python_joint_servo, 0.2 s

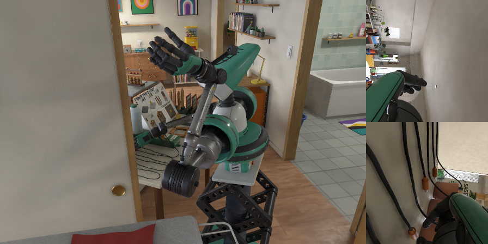R joints 62 40 -75 81 52 -15 -52, 670 -122 29, 80 -10 -59, 13 99 2, 6, tips 15 32 123, 16 63 124, 6 43 73, -10 40 65, -21 39 59. L joints 45 89 59 132 26 -101 139, 108 465 801, 66 25 71, 24 -96 11, 96, tips 15 12 123, 21 -106 124, 4 -106 125, -13 -107 122, -28 -104 102. Torso joints 238. Base. Camera -237 1106 891, 38 -82 -42, -91 -41 -3
right.servo_j([1.077, 0.706, -1.308, 1.407, 0.911, -0.259, -0.900])
right.gripper.move(0.006)
right.move_thumb(0.015, 0.032, 0.123)
right.move_index(0.016, 0.063, 0.124)
right.move_middle(0.006, 0.043, 0.073)
right.move_ring(-0.010, 0.040, 0.065)
right.move_little(-0.021, 0.039, 0.059)
left.servo_j([0.794, 1.557, 1.028, 2.310, 0.461, -1.756, 2.420])
left.gripper.move(0.096)
left.move_thumb(0.015, 0.012, 0.123)
left.move_index(0.021, -0.106, 0.124)
left.move_middle(0.004, -0.106, 0.125)
left.move_ring(-0.013, -0.107, 0.122)
left.move_little(-0.028, -0.104, 0.102)
torso.move(0.238)
base.move(0.000, 0.000, 0.000)

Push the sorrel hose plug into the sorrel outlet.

right.servo_j([1.066, 0.691, -1.317, 1.378, 0.910, -0.234, -0.908])
right.gripper.move(0.014)
right.move_thumb(0.015, 0.026, 0.125)
right.move_index(0.015, 0.067, 0.125)
right.move_middle(0.006, 0.044, 0.075)
right.move_ring(-0.010, 0.040, 0.066)
right.move_little(-0.021, 0.039, 0.060)
